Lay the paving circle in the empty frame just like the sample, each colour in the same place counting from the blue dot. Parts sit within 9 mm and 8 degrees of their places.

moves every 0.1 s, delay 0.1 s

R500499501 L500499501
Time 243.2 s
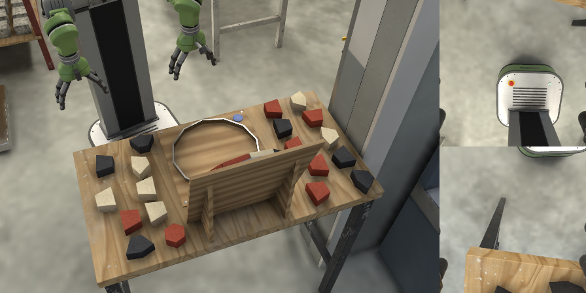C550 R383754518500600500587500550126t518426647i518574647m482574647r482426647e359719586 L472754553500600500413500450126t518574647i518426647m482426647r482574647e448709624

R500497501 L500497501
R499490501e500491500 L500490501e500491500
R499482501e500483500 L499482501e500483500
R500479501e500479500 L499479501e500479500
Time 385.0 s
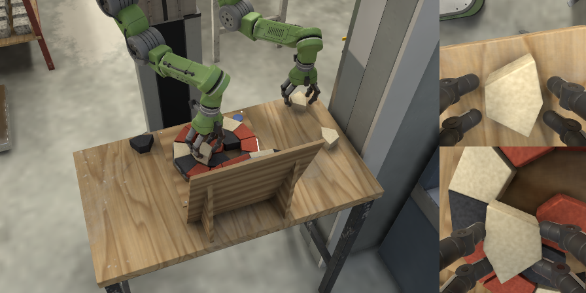C550 R482770473486598487576519562043t518471646i518530646m482525645r482474645e438719536 L565780538500600500599500516060t518538647i518462647m482462646r482538647e510727591

R504500500500494500500
R504500500500495499500
R501499499502497497500i500470489m500479494
R499500498504498496500
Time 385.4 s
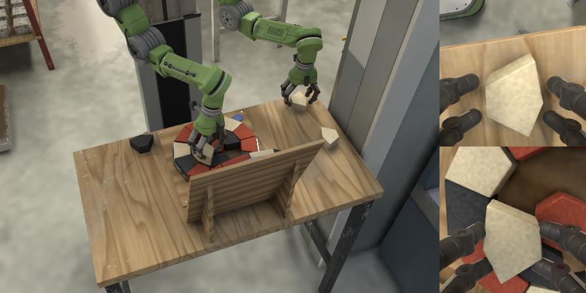C550 R484770473489598487571517568043t518471646i518530646m482525645r482474645e438719536 L565780538500600500599500516060t518538647i518462647m482462646r482538647e510727591

R497501497507499494500
R496502496508500493500
R496505497507501493500
R497508498505500495500
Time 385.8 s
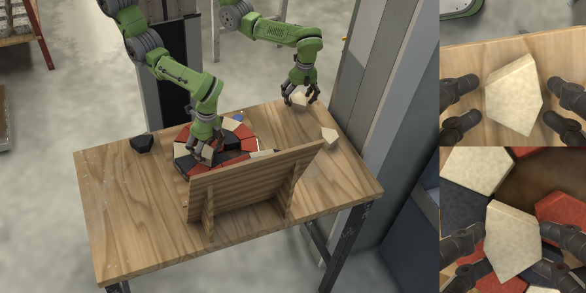C550 R483772471498600497572504569043t518471646i518530646m482525646r482474645e436719533 L565780538500600500599500516060t518538647i518462647m482462646r482538647e510727591

R498508500503500498500t500522493m500478493
R499505500
R499502501
R499500501
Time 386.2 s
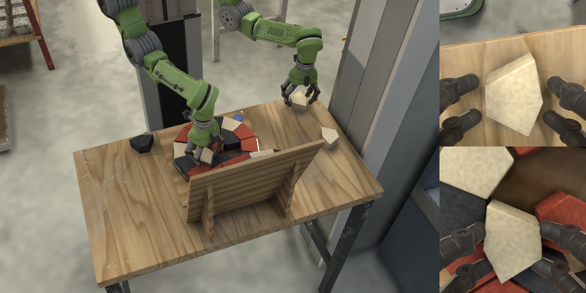C550 R483775471500600500572500569043t518471646i518530646m482525646r482474645e436719532 L565780538500600500599500516060t518538647i518462647m482462646r482538647e510727591

hold
hold
hold
hold
hold
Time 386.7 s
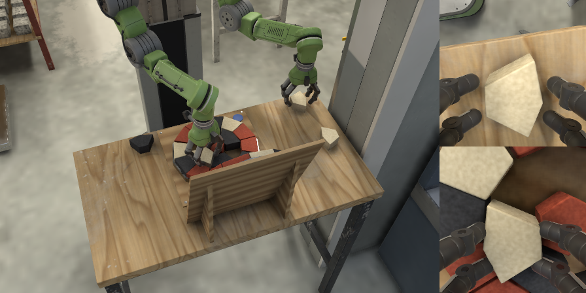C550 R483775471500600500572500569043t518471646i518530646m482525646r482474645e436719532 L565780538500600500599500516060t518538647i518462647m482462646r482538647e510727591

L498499500
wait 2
L499499501
hold
Rt500517494i500476492m500484495r500517495 Lt500497500i500503500m500503501r500497500
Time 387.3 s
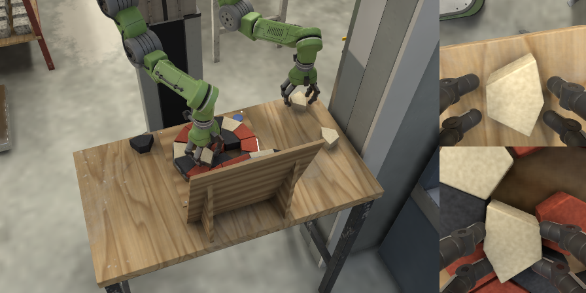C550 R483775471500600500572500569043t518471646i518530646m482525646r482474645e436719532 L565780538500600500599500516060t518538647i518462647m482462646r482538647e510727591

Rt500506499i500492499m500494499r500506499 Lt500495500i500505500m500505501r500495500
Rt500499500i500501500m500501500r500499500 Lt500495500
R499500501t500499500i500501500m500501500r500499500 Lt500495500i500505500m500505500r500495500
R499500501t500499500i500502500m500502500r500499500 Lt500495500i500506500m500506500r500494500
Rt500499500i500503500m500502500r500498500 Lt500495500i500506500r500494500
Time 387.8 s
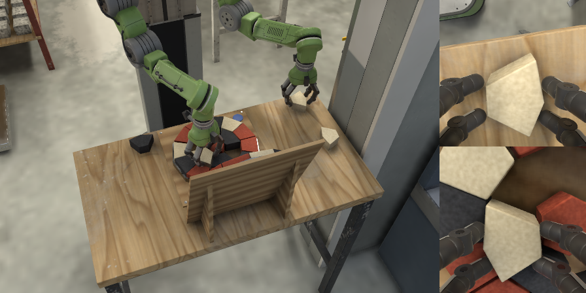C550 R483775471500600500572500569047t519469647i518531646m482526646r482473646e436719532 L565780538500600500599500516049t518532647i518467647m482468647r482533647e510727591

Rt500495500i500507500m500507500r500493500 Lt500501500i500502500m500506500r500498500
Rt500494500i500510500m500510500r500491500 Lt500493498i500512497m500511497r500489497
Ri500510500m500510500r500492500 Lt500484496i500523493m500522493r500477493
Ri500508500m500509500 Lt500477493i500531489m500530489r500468488
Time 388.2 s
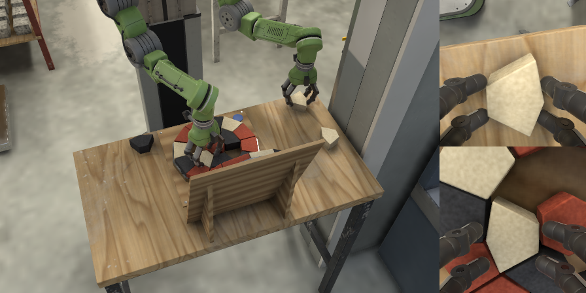C550 R483775471500600500572500569058t519464647i518538646m482533646r482466646e436719532 L565780538500600500599500516045t518531646i518470647m482471647r482531647e510727591

Ri500506501m500507501r500497501 Li500530489
Lm500529489
R499499501i500502501 L499497501
R499496501i500500501 L499491501
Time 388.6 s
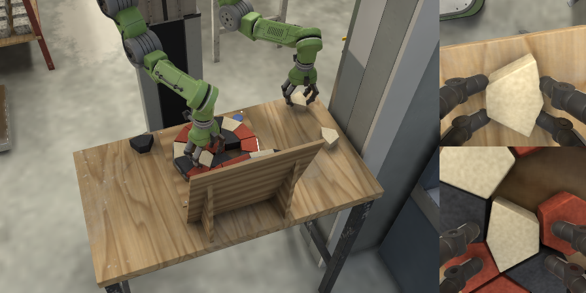C550 R483775471500600500572500569065t519463647i518544647m482540647r482462647e436719532 L565780538500600500599500516043t518530646i518470646m482471646r482529646e509727591

R498491501i500499500 L499484500m500525491r500474491
R495487502500497500500i500495500m500498500 L499479500
R487487505500493500500i500495500 L497477498
R471489511500483500500i500495500 L489478491500502500500
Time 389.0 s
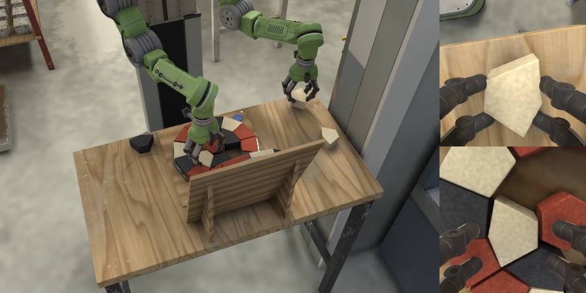C550 R482771471500600500570500571063t519462647i518542647m482540647r482462647e434719533 L565773538500600500599500516043t518530646i518470647m482476645r482526646e510726590

R455491517500474500500m500498500 L479482482500503500500
R443494522500467500500 L468487472500505500500m500522492r500476491
R437496524500464500500 L460491464500506500500
R436498524501462501500 L457493459500507500500
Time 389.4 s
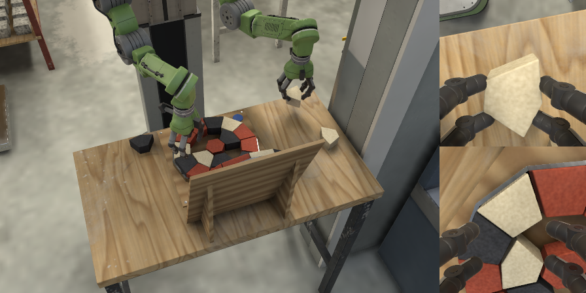C550 R463768479501600499537501593060t519462647i518538647m482538647r482462647e421723546 L555767529500600500599500510043t518530646i518470647m482475645r482526646e510725587

R437500524501462501500 L456495458500507501500
R442500523501464501500 L456497458499507501500
R449500520500469501500 L457497458499508501500
R465500514500479501500 L457498459499508501500
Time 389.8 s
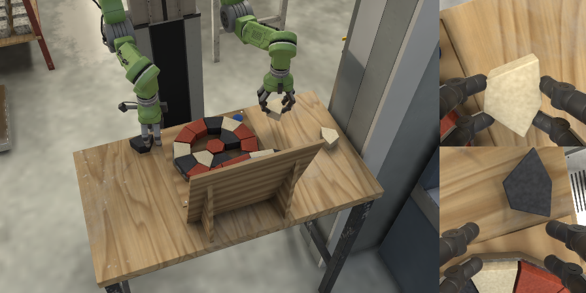C550 R438767488501600500485500599059t519462647i518538647m482538647r482462647e411723561 L537766511500600501600500500043t518530646i518470647m482475645r482526646e510724578

R480500508500488501500 L457499459499507500500
R492500504 L456500458499507500500
L457500458499507501500
R500500501500500501500 L460500461499507501500
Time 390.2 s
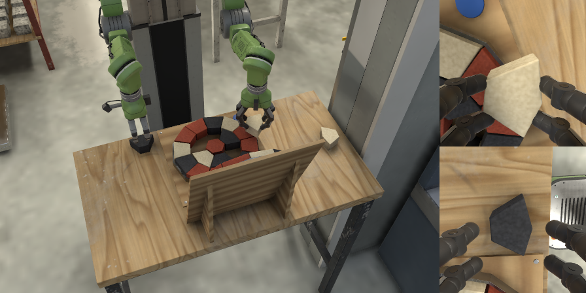C550 R430767491501600500470501595059t519462647i518538647m482538647r482462647e410722564 L518766493501600501599499489043t518530646i518470647m482475645r482526646e507721565

L465501466499506501500
L475500478499504500500
L487499489499502500500
L495499497
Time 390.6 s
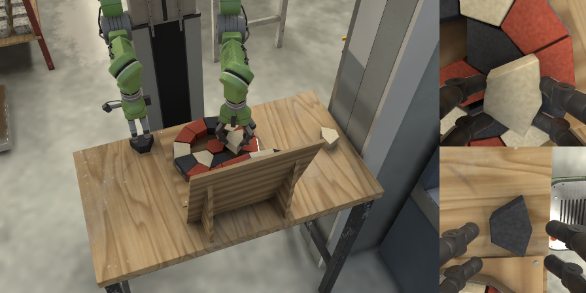C550 R430767491500600500470500595059t519462647i518538647m482538647r482462647e410722564 L505767480501600501598499482043t518530646i518470647m482475645r482526646e503718556

R500499501 L500498499
hold
hold
hold
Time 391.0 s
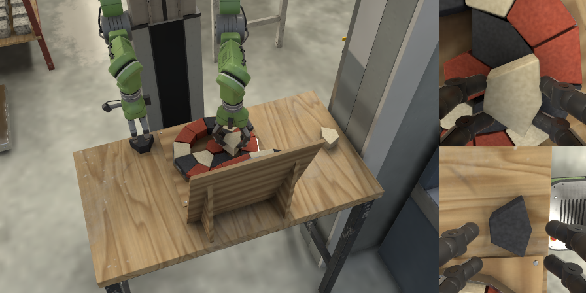C550 R430767491500600500470500595059t519462647i518538647m482538647r482462647e410722564 L505767480500600500598500482043t518530646i518470647m482475645r482526646e503718556

hold
R500499502 L500498502t500478492i500531488m500522493r500476492
L501498502
hold
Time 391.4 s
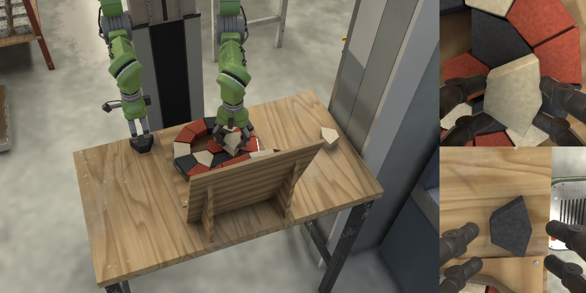C550 R430767491500600500470500595059t519462647i518538647m482538647r482462647e410722564 L505767480500600500598500482043t518529646i518470646m482475645r482525646e504718556

hold
L500499501
R500500501
R501503501 L500498501499500498500
R502508500 L500498500498498495500
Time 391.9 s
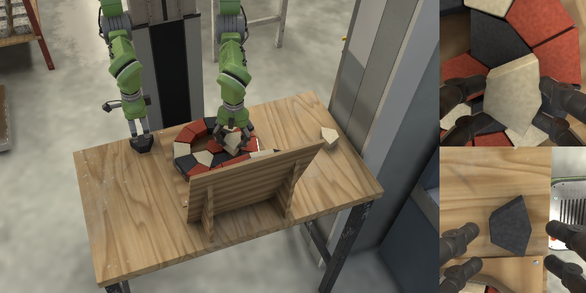C550 R430768491500600500470500595059t519462647i518538647m482538647r482462647e410723564 L505767480501600500598499482043t518529646i518470646m482475646r482525646e503718556

R502514499 L500498499498496492500
R502519499 L500499498498496490500
R502519499 L500500498497496490500
R501517500 L499501499498497492500
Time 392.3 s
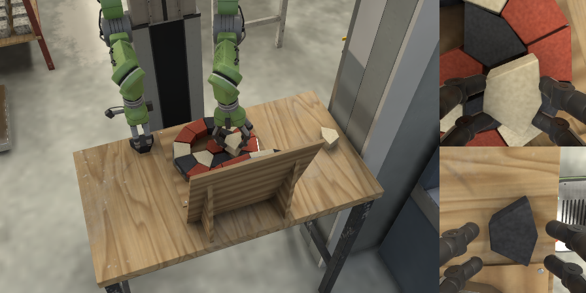C550 R431775490500600500470500595059t519462647i518538647m482538647r482462647e410725564 L505767478514599497598485488043t518529646i518470646m482475646r482525646e501718557

R500513501 L500501501499498495500
R500509502 L500500501
R500505502 L501502502
L500505501
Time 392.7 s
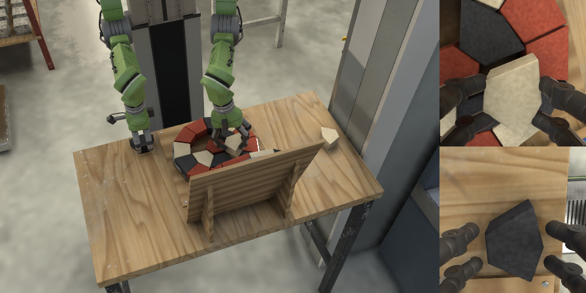C550 R431780490500600500470500595059t519462647i518538647m482538647r482462647e410726564 L505768478519598496598481489043t518529646i518470646m482475646r482525646e500719557

L499506502
L497503502500499500500
L496501503
L495499504499498500500
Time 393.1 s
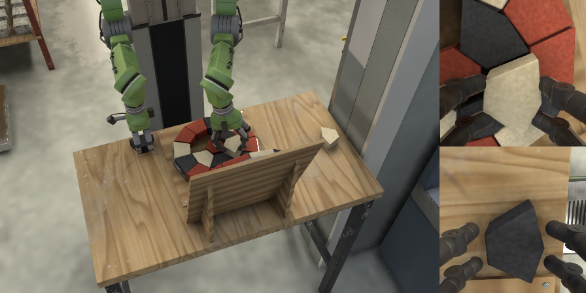C550 R431780490500600500470500595059t519462647i518538647m482538647r482462647e410726564 L504770479519598496598481490043t518529646i518470646m482475646r482525646e499719557

L497499504500498502500
L500499502501499505500
L503500500501500508500t500479493r500478493
L505500500502500510500
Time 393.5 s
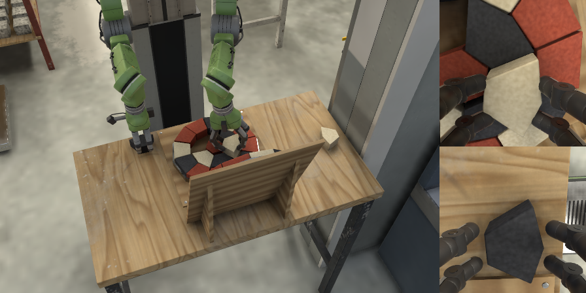C550 R431780490500600500470500595059t519462647i518538647m482538647r482462647e410726564 L504771479513599497599487492043t519529646i518470646m482475646r482525646e501719557

L505503500502500510500
L504506501501500509500
L503507501501500506500
L501506501
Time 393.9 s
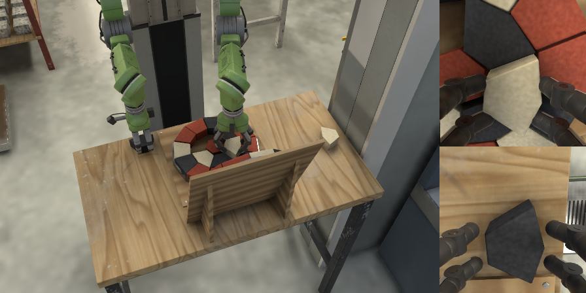C550 R431780490500600500470500595059t519462647i518538647m482538647r482462647e410726564 L505773479500600500600500492043t519529646i518470646m482475646r482525646e504719556

L500504501
hold
L500499501
hold
hold
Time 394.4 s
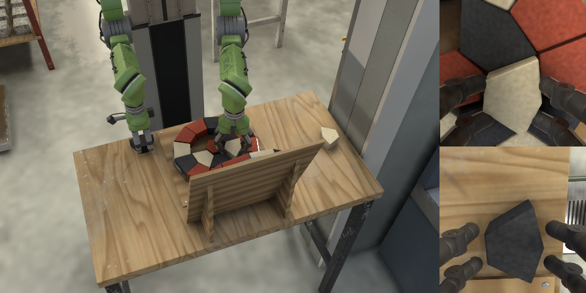C550 R431780490500600500470500595059t519462647i518538647m482538647r482462647e410726565 L505775479500600500600500492043t519529646i518470646m482475646r482525646e504719556

Rt500505500i500495500m500495500r500505500 L500500501t500489497i500517495m500511497r500488497
Lt499500500i500501500m500501500r500499500
Rt500505500i500495500m500495500r500505500 Lt500501500i500499500m500499500r500501500
Rt500505500i500494500m500494500r500505500 Lt500501500i500499500m500499500r500502500
Rt500505500i500494500m500494500r500505500 Lt500501500i500498500m500498500r500502500
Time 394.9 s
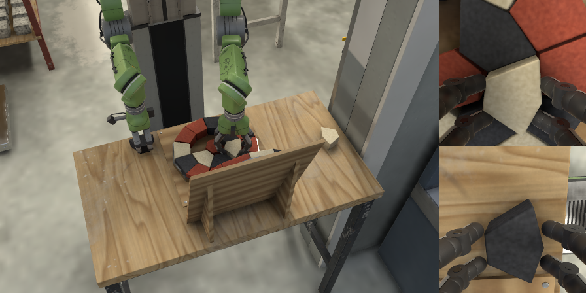C550 R431780490500600500470500595050t519467647i518533647m482533647r482467647e410726564 L505775479500600500600500492047t518532646i518469647m482474646r482526646e504719556

Rt500502500i500494500m500494500r500506500 Lt500504500i500496500m500494500r500506500
Ri500498499m500498499r500501499 Lt500507500i500492500m500489500r500510500
Rt500509498i500487497m500487497r500512497 Lt500505500
Rt500517495i500476492m500476492r500523493 Lr500506500
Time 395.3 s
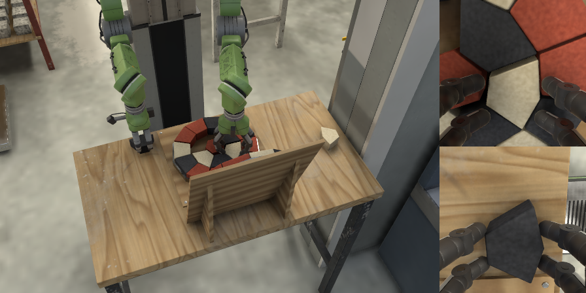C550 R431780490500600500470500595046t519469647i518531647m482531647r482469647e410726564 L505775479500600500600500492056t518536646i518464647m482467646r482533646e504719556

Rt500523492i500468488m500468488r500531488 Li500497500
R500495500r500530489 L500497501t500501500
R500488501m500474491r500525492 L500492501i500498500
R500481501m500475491r500523492 L503488502i500501500
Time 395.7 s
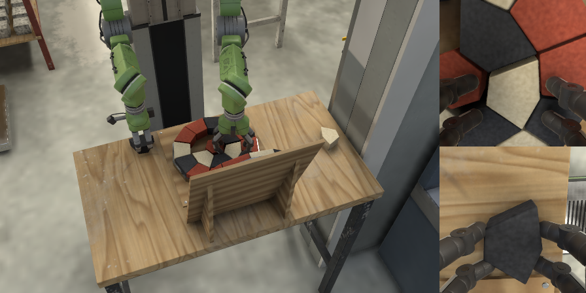C550 R431779490500600500470500595043t520471646i518530646m482526646r482475645e410725564 L505774479500600500600500492061t518538646i518461646m482463646r482537646e504719556

R501478501500499500500 L507487503
R508477500500494500500 L520488506500498500500
R521479499500487500500t499522493m500481493r500516494 L537489509500496500500
R536484497500477500500 L552493512500494500500
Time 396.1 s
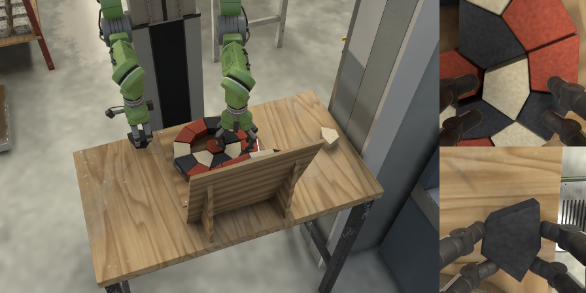C550 R433770490500600499464501593044t520470646i518530646m482522645r482479644e411723562 L511769480500600500600500494060t518538646i518461646m482463646r482537646e507719557

R551488495500467500500 L560496513500493500500
R560492494500461500500 L563498514500493500500
R563495494500459500500 L564499514500493500500
R561498494500460499500 L564499514500493499500
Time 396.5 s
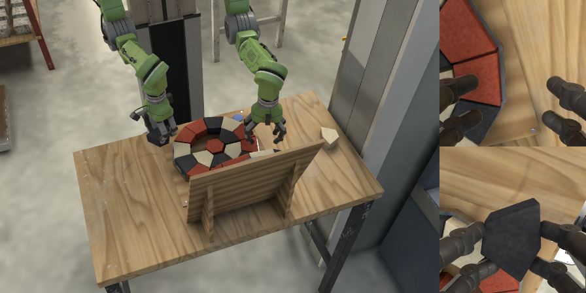C550 R455766488499600500425500566044t520470646i518530646m482522645r482479644e418720551 L536768485499600500600501503060t518538646i518461647m482463646r482537646e516718558

R556501494500463499500 L563498515500494499500
R544502496500471499500 L562498515500494499500
R527500498500482499500 L563498514500493499500
R512499500499491499500 L560498514500493499500
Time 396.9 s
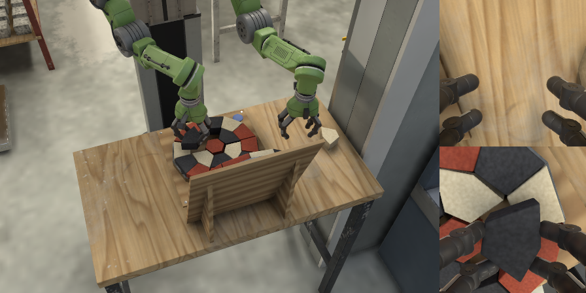C550 R477767485499600501403499523044t520470646i518530646m482522645r482479644e428717543 L564768491499600500599501513060t518538646i518461647m482463646r482537646e528715557

Ri501469489m501482494r501516495 L555497513500494499500
L542498511500495499500
L525498507
L510499503500499499500
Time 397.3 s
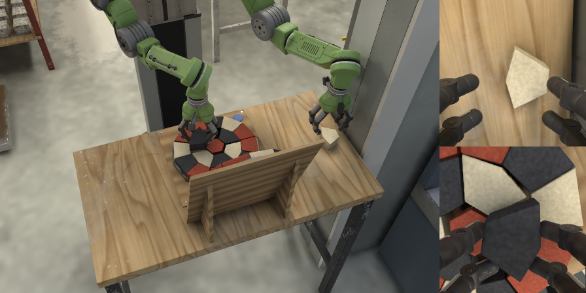C550 R479767485500600500402500518044t520470646i518530646m482522645r482479645e429717543 L585767496499600500598501521060t518538646i518461647m482463646r482537646e537710556

hold
hold
hold
hold
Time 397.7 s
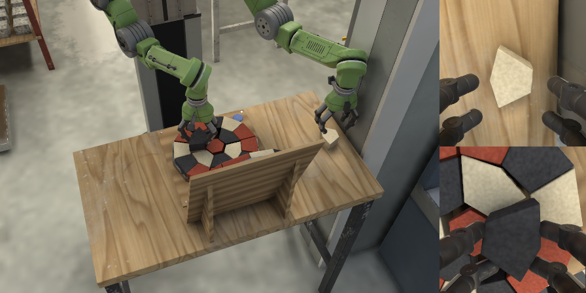C550 R478767485500600500402500518044t520470646i518530646m482522645r482479645e429717543 L587767496500600500598500521060t518538646i518461647m482463646r482537646e538710555

Rt499523492i501469488m501482493r501515495
Ri501469488m501482493r501515495
Ri501469488m501482494r501515495 L498498501
Ri501469488m501482494r501515495 L497498501
Ri501469488m501482494r501515495
Ri501469488m501482494r501515495
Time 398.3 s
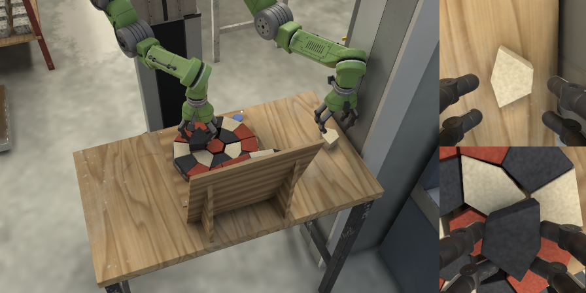C550 R478767485500600500402500519044t520470646i518530646m482522645r482479645e429717543 L587767496500600500598500521060t518538646i518461647m482463646r482537646e537710556

Ri501469488m501482494r501515495
Ri501469488m502482494r502515495 L499500501
R499499501501496503500i502468488m502482494r502515495 L499505501
R500499502502492507500i502468488m502482494r502515495 L499511501
R500498503503490510500i502468488m502482494r502515496 L499516501
